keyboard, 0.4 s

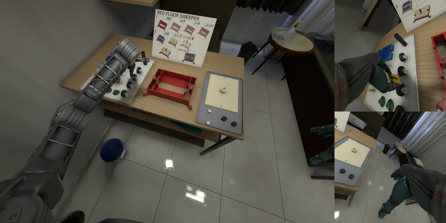R 480 367 79, 0 100 -1, 58 1 81, 96, tips 15 -12 123, 21 106 124, 4 106 125, -13 107 122. L -222 482 533, -23 97 -6, 28 1 -96, 15, tips 15 -26 124, 15 -68 125, 6 -45 66, -10 -42 58. Base. Head 19 61. Camera 1444, 0 88 48, 100 0 0

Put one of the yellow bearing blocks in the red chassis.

L> d95 r14 w7 e22 x15
